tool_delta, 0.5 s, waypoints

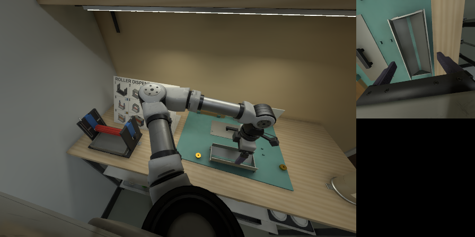R 273 499 275, 0 100 0, -26 0 -97, 106. Base. Head 14 46. Camera 605, 0 72 69, 100 0 0

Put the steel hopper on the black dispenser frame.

R498500553500500500500 B500500500
